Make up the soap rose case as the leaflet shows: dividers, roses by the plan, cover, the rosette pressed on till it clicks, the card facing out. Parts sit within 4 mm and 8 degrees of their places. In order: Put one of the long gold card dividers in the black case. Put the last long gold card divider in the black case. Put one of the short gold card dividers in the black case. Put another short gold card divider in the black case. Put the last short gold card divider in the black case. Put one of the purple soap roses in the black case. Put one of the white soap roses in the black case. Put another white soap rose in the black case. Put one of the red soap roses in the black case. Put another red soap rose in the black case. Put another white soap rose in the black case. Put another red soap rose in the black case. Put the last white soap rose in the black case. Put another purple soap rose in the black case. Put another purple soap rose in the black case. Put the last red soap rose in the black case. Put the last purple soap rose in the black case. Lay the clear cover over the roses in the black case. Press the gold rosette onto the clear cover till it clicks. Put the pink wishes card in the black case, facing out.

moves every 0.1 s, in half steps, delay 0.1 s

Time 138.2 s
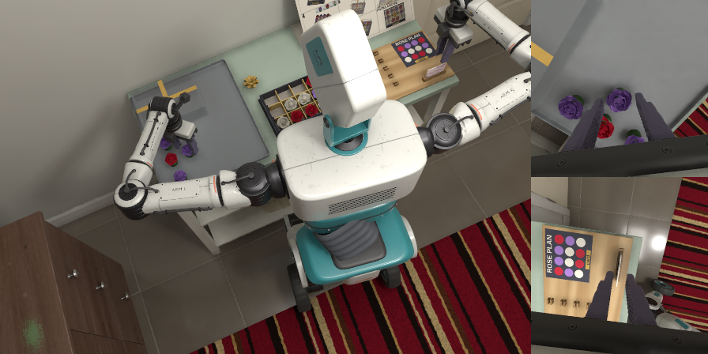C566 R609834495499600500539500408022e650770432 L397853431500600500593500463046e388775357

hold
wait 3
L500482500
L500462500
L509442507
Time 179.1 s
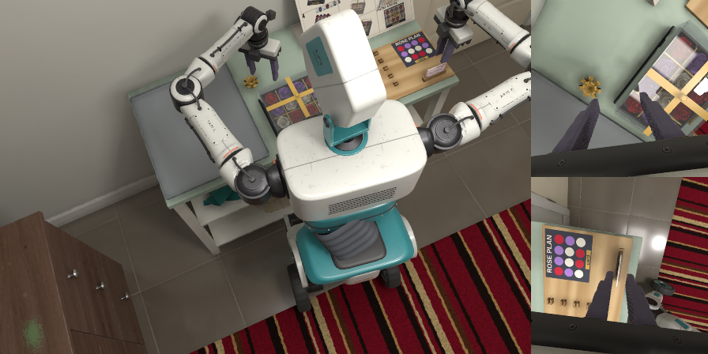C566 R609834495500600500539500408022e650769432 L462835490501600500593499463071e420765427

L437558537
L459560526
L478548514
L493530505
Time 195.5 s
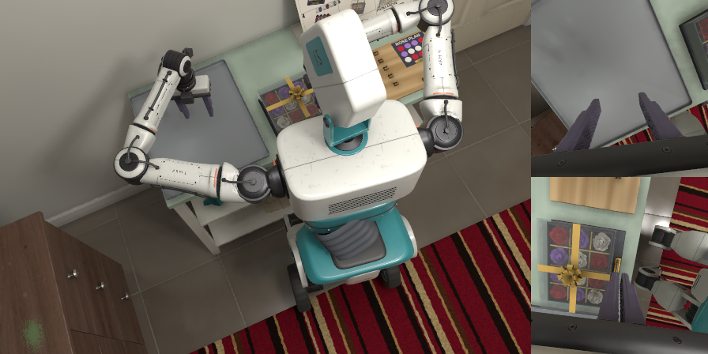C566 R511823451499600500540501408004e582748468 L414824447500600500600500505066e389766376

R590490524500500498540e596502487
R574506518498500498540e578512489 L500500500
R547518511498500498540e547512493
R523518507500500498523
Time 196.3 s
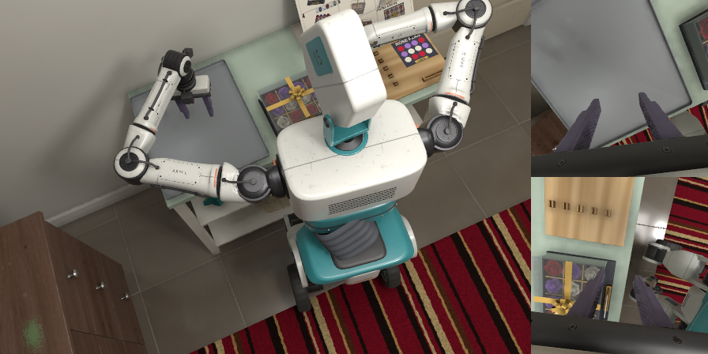C566 R530824456500600500540500408050e605750465 L413824447500600500600500505066e389766376

hold
hold
hold
hold
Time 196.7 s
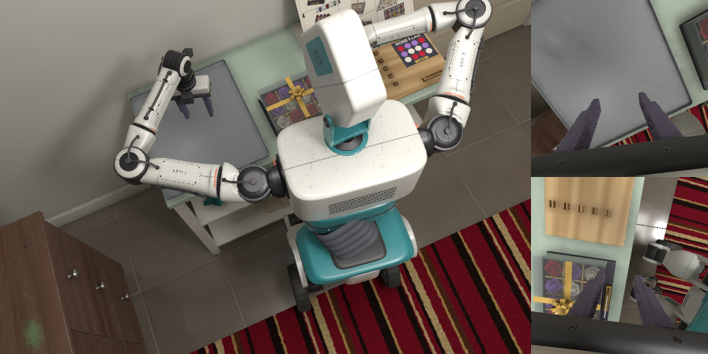C566 R530824456500600500540500408050e605750465 L414824447500600500600500505066e389766376

hold
hold
hold
hold
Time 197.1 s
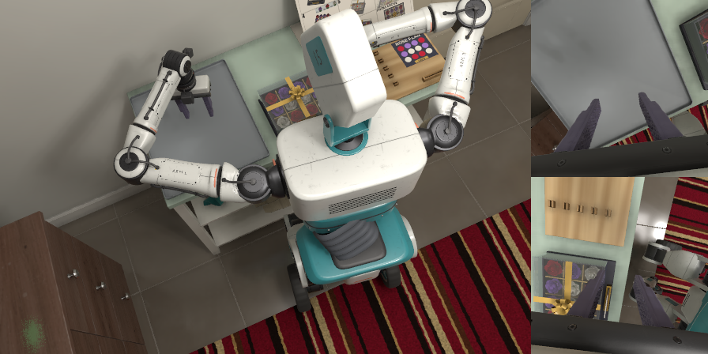C566 R530824456500600500540500408050e605750465 L414824447500600500600500505066e389766376

done
